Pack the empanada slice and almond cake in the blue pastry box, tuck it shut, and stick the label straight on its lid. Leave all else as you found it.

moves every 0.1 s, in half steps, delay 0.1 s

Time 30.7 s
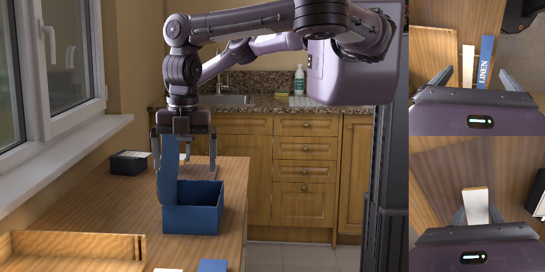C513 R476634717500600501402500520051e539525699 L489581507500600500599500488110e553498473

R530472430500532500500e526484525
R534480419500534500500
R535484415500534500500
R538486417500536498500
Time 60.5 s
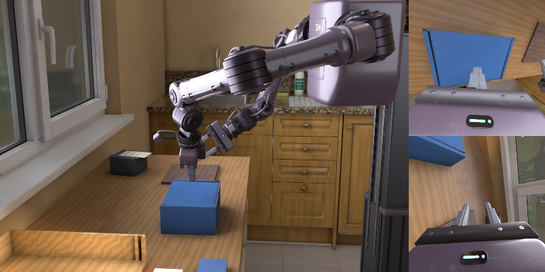C513 R489616672415550484447416515038e581523720 L488616598503594534509466593000e524528515

R444500595515522511500 L421478484e486476550
R446498593515524513500e476524491 L442482488e489478545
R446498593515526513497 L463486491
R445502589515526513500 L487494495
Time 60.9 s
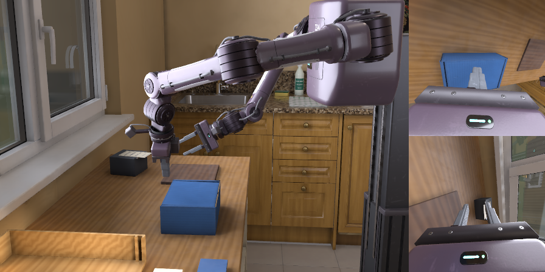C513 R476617694410543504457411514038e578527718 L470612596503594534509465593000e521523524

R447510580515524511500
R442522565512518510500
R439532550509514506500
R449530529505510503500
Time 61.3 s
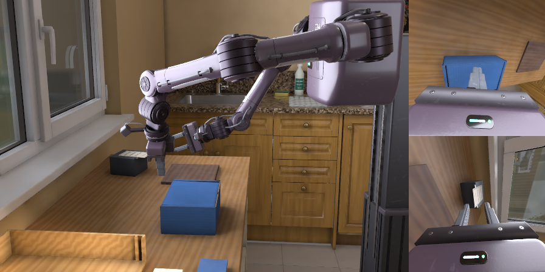C513 R463620712409534523468406511035e571537714 L468611595503594534509466593000e521523525

R466522513503506504500
R484512503502504502500 L504498497
hold
hold
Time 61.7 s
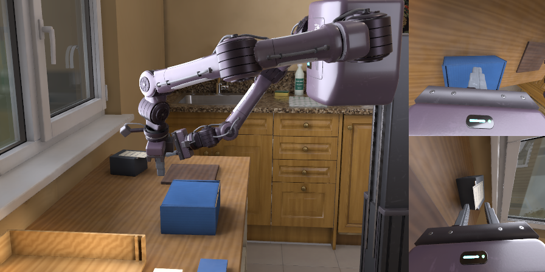C513 R454626717409531529471405510035e566545709 L468612595503594534509466593000e521523525

hold
R490504502
R475508507
R467510507
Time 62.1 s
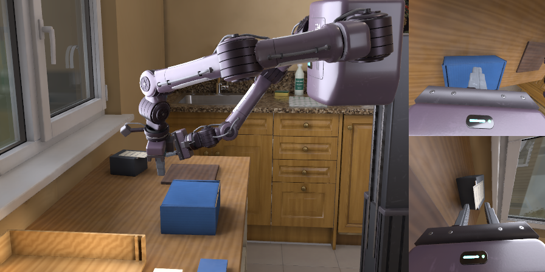C513 R454626718410531529470405509035e565546708 L468611595503594534509466593000e521523525

R465510509500500500496
R467506509
R471502508500500500493
R475502507
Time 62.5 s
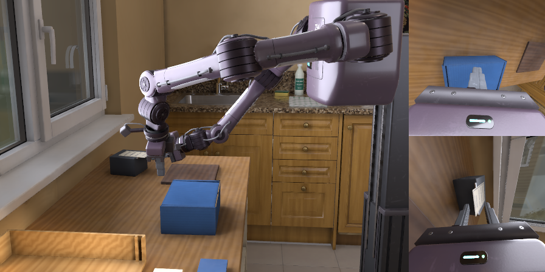C513 R445629720410531529471405510035e560551703 L468612595503594534509466593000e521523525

R479500506
R488498502
hold
hold
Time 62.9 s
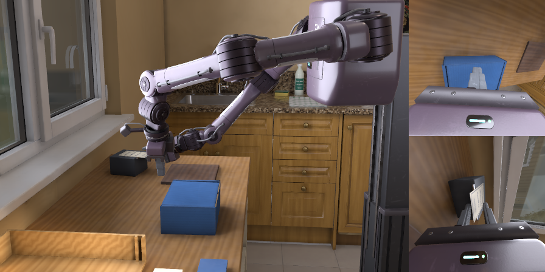C513 R440630722410531529470405510028e557553699 L468611595503594534509466593000e521523525

R504496497500500500472
hold
hold
hold
hold
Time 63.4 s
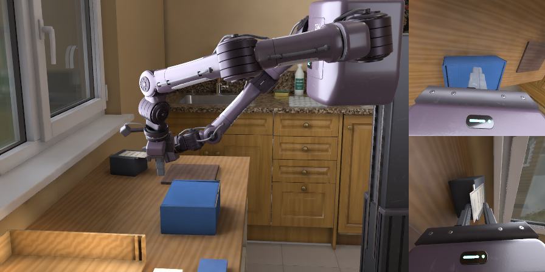C513 R440630722410531529470405510024e557553699 L468611595503594534509466593000e521523525

hold
hold
hold
hold
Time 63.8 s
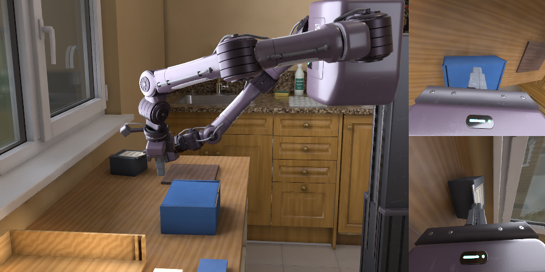C513 R440629722409531529471405510000e557553699 L468611595503594534509466593000e521523525

hold
R505484497 L504500497
R505468497
R511454496e506468527
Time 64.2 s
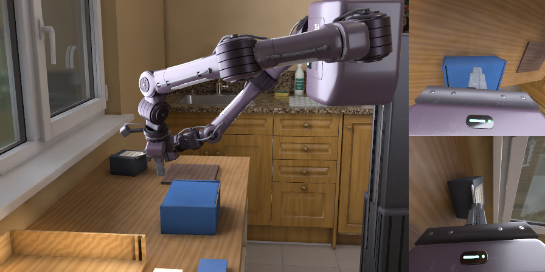C513 R440628722410531529470405510000e557552700 L468612596503594534509466593000e521523525

R517450494 L505498497
R527442490
R536440484
R543442471
